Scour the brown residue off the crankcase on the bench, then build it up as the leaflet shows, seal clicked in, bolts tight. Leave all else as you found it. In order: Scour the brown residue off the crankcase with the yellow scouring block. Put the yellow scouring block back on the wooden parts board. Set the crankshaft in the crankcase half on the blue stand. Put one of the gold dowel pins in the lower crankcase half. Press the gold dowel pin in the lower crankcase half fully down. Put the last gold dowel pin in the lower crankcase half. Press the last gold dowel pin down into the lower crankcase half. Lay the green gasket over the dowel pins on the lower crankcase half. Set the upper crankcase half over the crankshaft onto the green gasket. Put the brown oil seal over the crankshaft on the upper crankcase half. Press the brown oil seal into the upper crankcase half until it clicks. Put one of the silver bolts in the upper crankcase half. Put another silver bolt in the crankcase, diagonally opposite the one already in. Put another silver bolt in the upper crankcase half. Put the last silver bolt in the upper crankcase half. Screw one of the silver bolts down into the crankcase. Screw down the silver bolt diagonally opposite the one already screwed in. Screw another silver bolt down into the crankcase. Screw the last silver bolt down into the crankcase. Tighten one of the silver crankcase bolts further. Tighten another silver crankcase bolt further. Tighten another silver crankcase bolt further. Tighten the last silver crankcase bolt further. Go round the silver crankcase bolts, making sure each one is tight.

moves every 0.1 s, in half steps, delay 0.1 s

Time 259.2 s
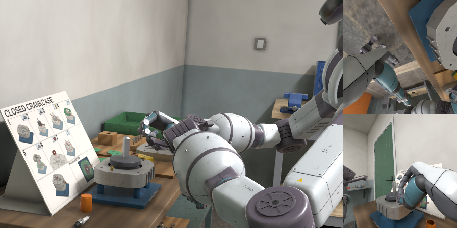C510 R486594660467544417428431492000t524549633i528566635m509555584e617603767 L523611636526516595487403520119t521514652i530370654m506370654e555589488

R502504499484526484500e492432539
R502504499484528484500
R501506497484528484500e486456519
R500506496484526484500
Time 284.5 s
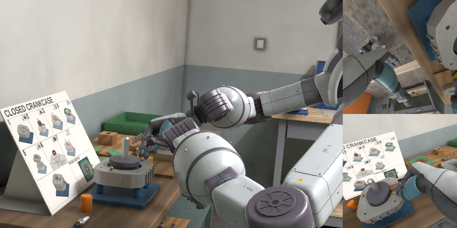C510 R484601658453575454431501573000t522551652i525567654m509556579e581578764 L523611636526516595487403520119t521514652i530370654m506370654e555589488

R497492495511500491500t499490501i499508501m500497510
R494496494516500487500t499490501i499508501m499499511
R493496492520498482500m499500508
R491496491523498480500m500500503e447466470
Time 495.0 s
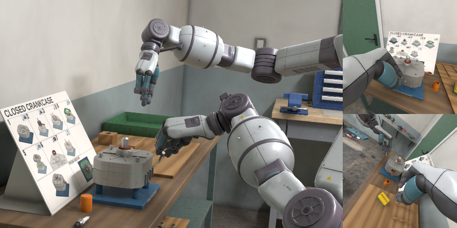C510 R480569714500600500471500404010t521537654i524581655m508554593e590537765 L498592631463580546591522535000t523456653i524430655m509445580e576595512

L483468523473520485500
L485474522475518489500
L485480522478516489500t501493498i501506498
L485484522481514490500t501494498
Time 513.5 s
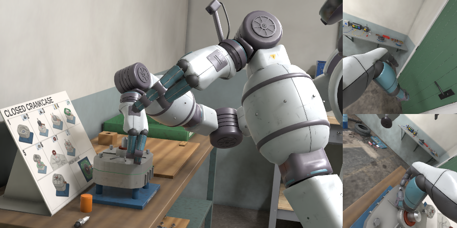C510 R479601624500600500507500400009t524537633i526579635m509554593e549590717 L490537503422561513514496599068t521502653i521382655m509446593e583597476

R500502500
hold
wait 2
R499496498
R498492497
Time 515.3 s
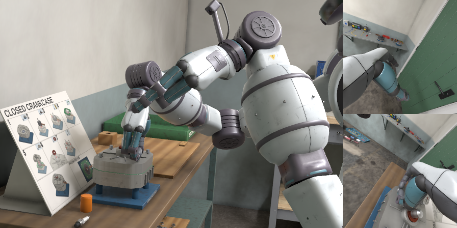C510 R479598624500600501469501405000t524544633i527569636m509554593e552592721 L490537503422561513514496599068t521502653i521382655m509446593e583597476

R503502501498608501500t501502499i501495499
R503502501498608501500m500500497
R503502501501610502500t500504499i500495498m500500497
R504502500503614501500t501505498i500495497m500500497
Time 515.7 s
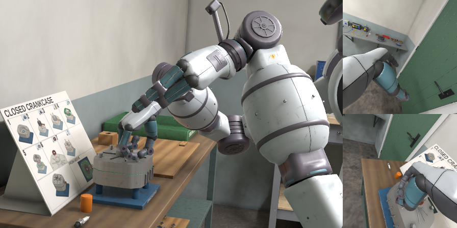C510 R479599625501600499412500452000t524544633i528569636m509554589e557597723 L490537503422561513514496599068t521502653i521382655m509446593e583597476

R503502498503604501500
R503502498501576502500t501506497i501494497m500500498
R501502497503550501500
R501502497502538499500t502508497i501493497m500500498
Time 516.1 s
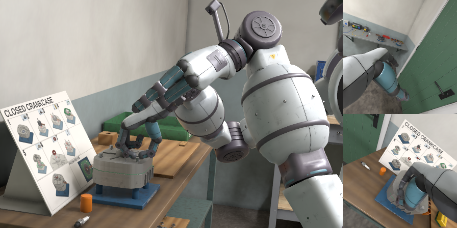C510 R480598625500600499401500512000t524544633i527568635m509555586e554601711 L490537503422561513514496599068t521502653i521382655m509446593e583597476

R501502497502536499500e482488471
R502502495502536499500t502509496i502492496m500500498e464444506
R500502496502534499500e451400536
R499502498502522499500t502509496i502490495e463416532
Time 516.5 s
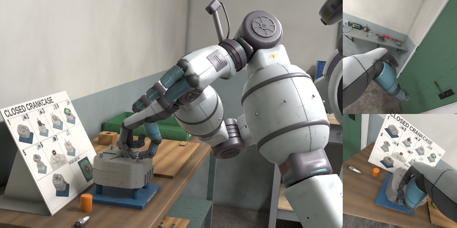C510 R480598625500600499407500537000t523544633i528569636m509555584e550598707 L490537503422561513514496599068t521502653i521382655m509446593e583597476

hold
Rt502511495i501490494m500500498
hold
Rt503511495
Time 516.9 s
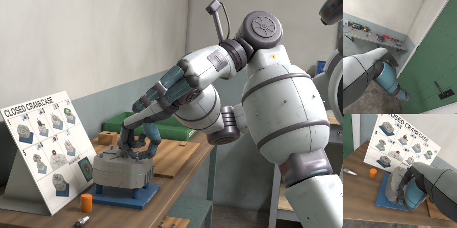C510 R480598625500600500410500543000t523544633i527568636m509555583e545587712 L490537503422561513514496599068t521502653i521382655m509446593e583597476

R500504500t501505498i501495497e498494501
R503504501502502499500t500499500i501500500m500500501e497486506
Ri500501500e494480510
Re492478511
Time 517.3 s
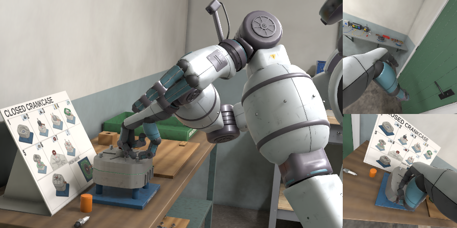C510 R480598625500600500410500544000t523544633i528569636m509555583e545586712 L490537503422561513514496599068t521502653i521382655m509446593e583597476

R501502502500502500500t500498500i499501500e494478515
Rt500497500i500502500e494476510
R500498500500476500500t500494500i499507500m500500502e501464538
R499500498499438498500t501493500i499510499m500500505e515462572
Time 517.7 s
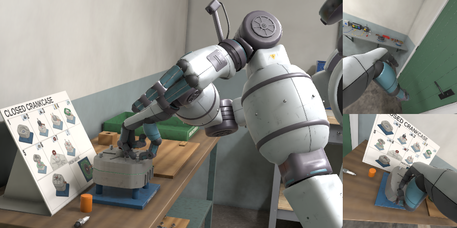C510 R480599625500600500410500544001t523542633i527571636m509555583e544581715 L490537503422561513514496599068t521502653i521382655m509446593e583597476

R497498502499412498500t501496500i499507499m500500507
R497498504497406499500t501499500m500500506e541502578
R498498501497404502500t500501500m500500505
R499500498496402500500t500501500
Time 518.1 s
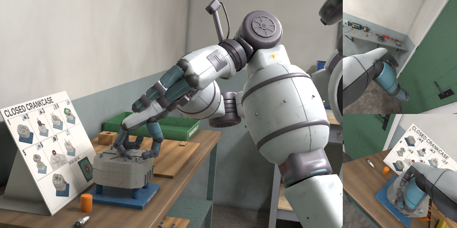C510 R480599625501600501401501487010t524537633i526579635m509554590e548576728 L490537503422561513514496599068t521502653i521382655m509446593e583597476

R496498497497402499500
R495498498496404500500
R496498497496406500500
R497500499496408500500
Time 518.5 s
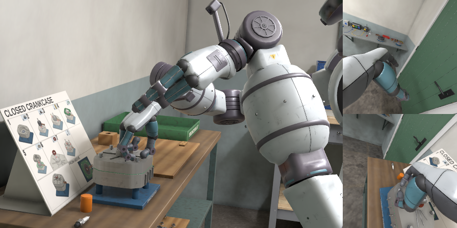C510 R480599624500600501430501428009t524538633i526579635m509554593e553575737 L490537503422561513514496599068t521502653i521382655m509446593e583597476

R496498497497408499500
R498498497497406499500
R499498494497408499500t500501500i500499500
R500500496499438498500t500504500i500495500
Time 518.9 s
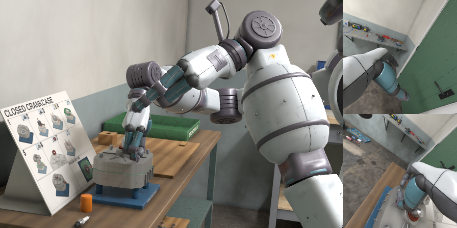C510 R480599624500600500488500401009t524538633i526579635m509554593e550574733 L490537503422561513514496599068t521502653i521382655m509446593e583597476

hold
Rt500504500i500495500
Rt500503500i500495500
R499500503500502500500i500495500
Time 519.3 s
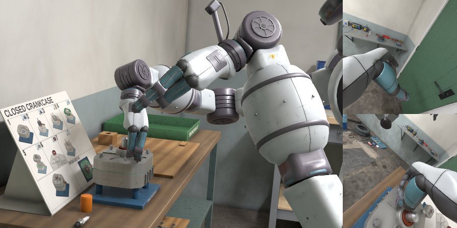C510 R480599624500600500507500400002t524542633i527574635m509554593e547573728 L490537503422561513514496599068t521502653i521382655m509446593e583597476

R498502501500506500500t500503500i500495500
R498502501500536500500t500503500i500498500e516498528
R499502503500568500500t500504500i500500499
R501500506500588500500t500501499i500498499e534516545
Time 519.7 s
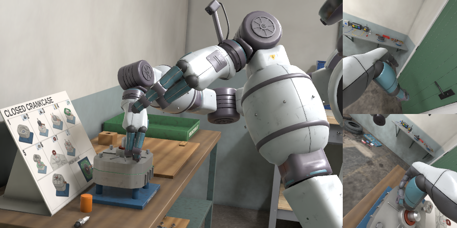C510 R479599624501600500490500400000t524544633i527570636m509554593e548573730 L490537503422561513514496599068t521502653i521382655m509446593e583597476

R503500505498592501500t501502498i501496498m500500498
R501502502499594503500i501494498m500500497
R501502502501594502500t501502499i501493497m500500496
R504502503500594500500t500503499m500500497
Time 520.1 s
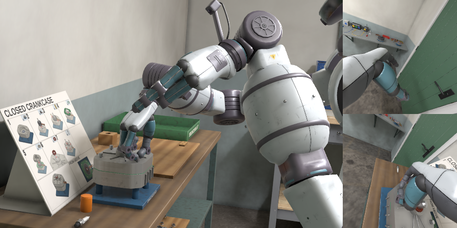C510 R479599624500600500433500426000t524545632i527570636m509554590e553575737 L490537503422561513514496599068t521502653i521382655m509446593e583597476

R504502503500596500500m500500497
R504502503501604502500t500504499i501493497
R504502500503612501500t500505498m500500498
R504502500503616501500t500506498i501492496m500500498e456516405
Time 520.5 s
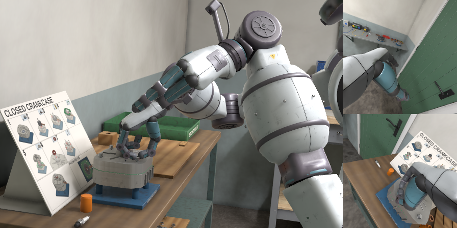C510 R480599625501600499401500486000t524545633i527569636m509555587e551578732 L490537503422561513514496599068t521502653i521382655m509446593e583597476

R504502500503604501500t500504499i501495498m500500499
R502502499503564501500t500501499i500499499m500500501e471496440
R502502499504526500500t501500500i500501500e483480477
R500502500t501499500i500501500e488470500
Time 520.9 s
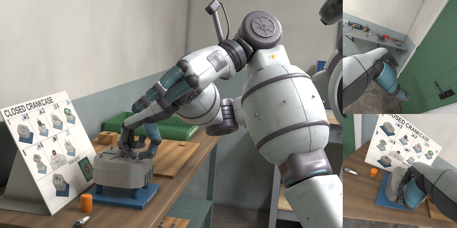C510 R480599625500600499410500543000t523544633i527569636m509555586e544581716 L490537503422561513514496599068t521502653i521382655m509446593e583597476

R500502500502502499500t501499500i500502500e491474505
Rt500498500i500502500e492476507
R499500498500490500500t500495500i499505500e497464523
R497500499500454500500t500491501i499508500m500500502e511458556
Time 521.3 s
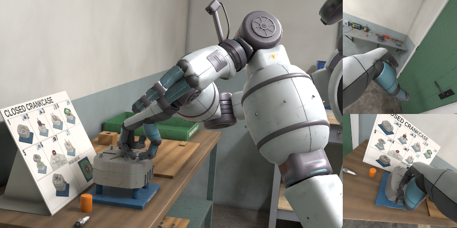C510 R480599625500600500410500544000t524543633i527571635m509555587e542576717 L490537503422561513514496599068t521502653i521382655m509446593e583597476

R499498503500422500500t500494500m500500504
R500500504497406499500t500498500m500500504e543502581
R498498501497402499500t500501500m500500503
R497500499497400499500m500500502
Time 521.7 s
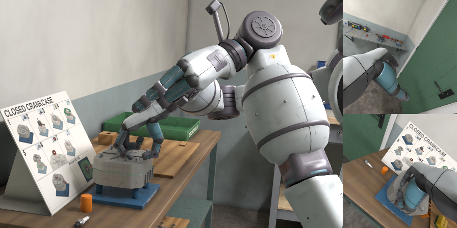C510 R480599625501600501400501493009t524537633i526579636m509554591e546570729 L490537503422561513514496599068t521502653i521382655m509446593e583597476

R496498497497400502500
R497498499496404500500
R497498499496408500500e509488520
R497498499497412499500
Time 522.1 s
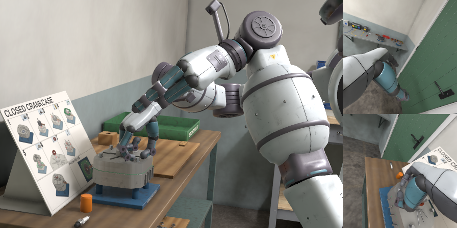C510 R480599625500600501427501432009t524538633i526579636m509554592e552569739 L490537503422561513514496599068t521502653i521382655m509446593e583597476

R498500497497412499500
R498500497497410499500
R500500496497408499500
R498498497497422499500t500503500i500497500
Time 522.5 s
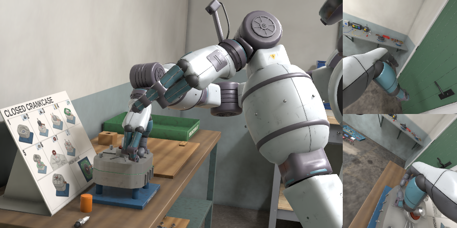C510 R480599624499600501480501402009t524538633i526579636m509554592e550568737 L490537503422561513514496599068t521502653i521382655m509446593e583597476

R500498496499456498500t500504500i500495500
Rt500504500i501495500
Rt500503500i501495500
R501500502500502500500t500503500i501495500
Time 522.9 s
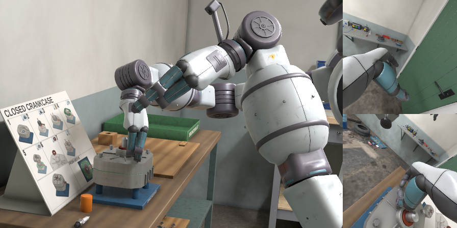C510 R479599624500600500507500400003t524541633i527574636m509554592e546569730 L490537503422561513514496599068t521502653i521382655m509446593e583597476

Ri500495500
R500502500500518500500t500503500i500495500
R498500501500550500500t500504500i500500499
R500500504500578500500t500500499i500498499
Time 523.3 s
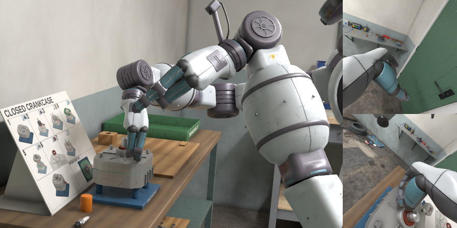C510 R479599624500600500498500400000t524544633i527569636m509554592e547569731 L490537503422561513514496599068t521502653i521382655m509446593e583597476

R501500506500588500500t501506497i502493496m500500498
R502502503500588500500t501503498i501494498m500500496e524508530
R499502503498588501500i501493497
R502502503498590501500t501504499m500500496
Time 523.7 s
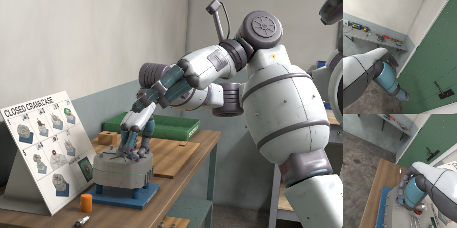C510 R479599624501600501442501419000t524545633i527570636m509555590e552569739 L490537503422561513514496599068t521502653i521382655m509446593e583597476

R502502503501592502500t500505498
R504504503501594502500i501493496m500500497
R504504503500600500500t500505497i502492496e472510449
R504504503502608499500
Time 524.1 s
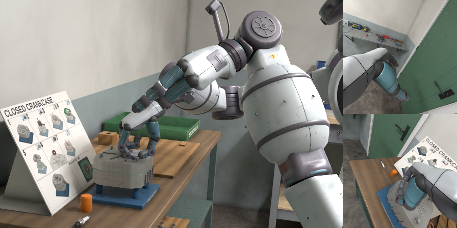C510 R480599625500600499404500471000t525545633i527570636m509555586e551571737 L490537503422561513514496599068t521502653i521382655m509446593e583597476

R504502500503614498500t501506497i502491496m500500499
R503502498504600500500t500508497i501491496m500500498e456514405
R503502496504558500500t501509496i501491495
R501502497504520500500i501490495
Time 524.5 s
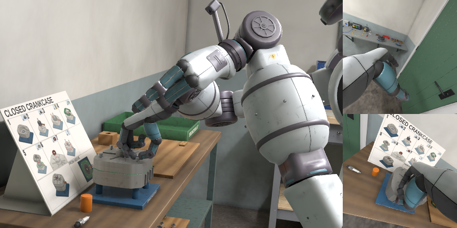C510 R480599625500600498409501541000t524545633i527569636m509555584e544575721 L490537503422561513513496599068t521502653i521382655m509446593e583597476

hold
Rt502511495i502489494m500500499
Rt501510496i502491495
Rt501504498i501496498e499494503
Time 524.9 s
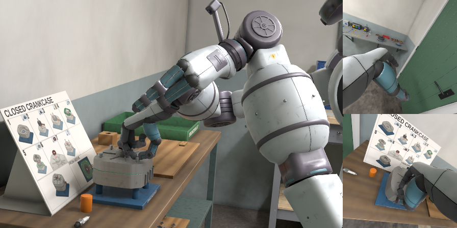C510 R480599625500600500410500544000t524545633i527569636m509555583e542574718 L490537503422561513514496599068t521502653i521382655m509446593e583597476

R500504500500500500500t500499500i500501500m500500501e497484504
R500504500500502500500m500500501e497486504
Rt500499500
R501502497t500498500i500502500
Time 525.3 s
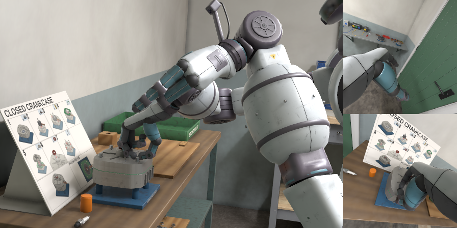C510 R480599625500600500410500545000t524544633i527570636m509555584e542572719 L490537503422561513514496599068t521502653i521382655m509446593e583597476

Rt500497500i499503500
R500500500500470500500t500493500i499508499m500500502
R498500501500432500500i499509499m500500505
R497498504500406500500i499506500m500500507e537482587
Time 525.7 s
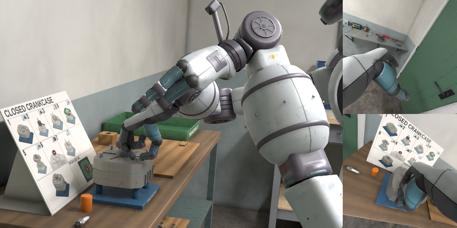C510 R480599625500600500405500533005t524539633i527575635m509555585e542572720 L490537503422561513514496599068t521502653i521382655m509446593e583597476

R497498504498398501500t500500501m500500506
R498498501498398501500m499500504e540484576
R497500499497400499500
R496498497496404500500m500500501
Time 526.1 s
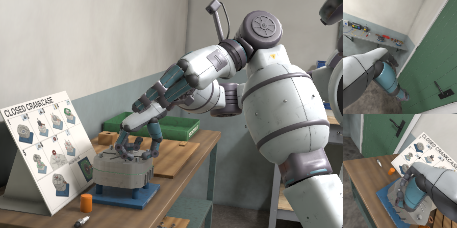C510 R480599625500600502407501464009t524538634i526579636m509554592e549569736 L490537503422561513514496599068t521502653i521382655m509446593e583597476

R496500497496408500500m500500501
R497498499496410500500
R497498499497412499500
R497500499497412499500
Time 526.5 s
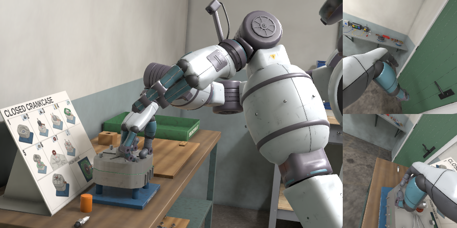C510 R480599624499600501446501416009t524538634i526579636m508554593e552567740 L490537503422561513514496599068t521502653i521382655m509446593e583597476

R498500497499410498500
R500500496499414498500t500501500i500498500
R500498496499444498500t501505500i501494500
hold
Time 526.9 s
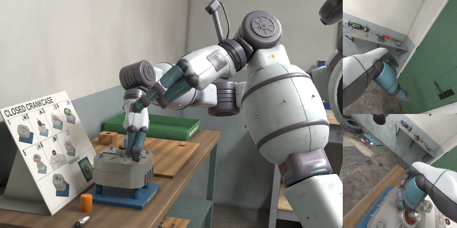C510 R480599624499600500503500400008t524538634i526578636m508554593e548567733 L490537503422561513513496599068t521502653i521382655m509446593e583597476

Rt500504500i501494500
R501500502t500503500i501494500
R500502500500502500500i501494500
R500502500500508500500t500503500i501494500e503494510
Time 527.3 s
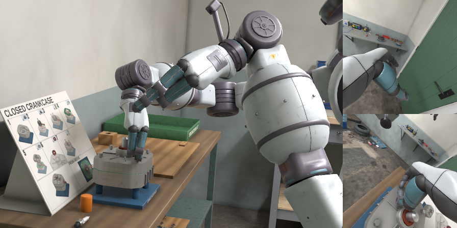C510 R480599624500600500506500400000t524544634i527571636m508554593e546567731 L490537503422561513514496599068t521502653i521382655m509446593e583597476

R499502503500538500500t500504499i500500499e515490531
R500502504500568500500t500505497i500495497m500500499
R500502504500586500500t501510494i501490493m500500496e532508546
R500500504498590501500t502514492i503484491
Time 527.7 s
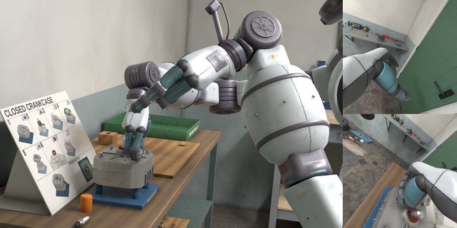C510 R479599624500600501475501403000t524546633i527571636m508554592e549566736 L490537503422561513514496599068t521502653i521382655m509446593e583597476

R500500504498590501500t502512493m500500496
R502500503500588500500t502513493i504483490m500500496
R502502503500590500500m500500496
R502502503500592500500m500500496
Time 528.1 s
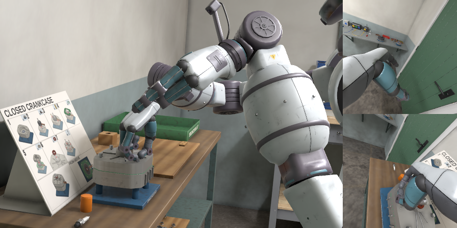C510 R480599625501600500423501436000t525546633i527570636m508554587e552567741 L490537503422561513514496599068t521502653i521382655m509446593e583597476

R504502503501598502500
R504502503503606501500m500500496
R504502503502612499500e455514415
R504502503502612499500t501511495i503487493
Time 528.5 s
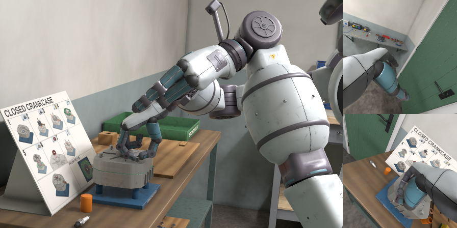C510 R480599625501600499400501501000t525545633i527570636m508555582e548570733 L490537503422561513513496599068t521502653i521382655m509446593e583597476

R503500501503578501500t500504498i501495497m500500501e466502427
R501502502503536501500t499500500i500501500m500500502e482486467
Rt500499500
R501502502502502499500t500499500i499502500
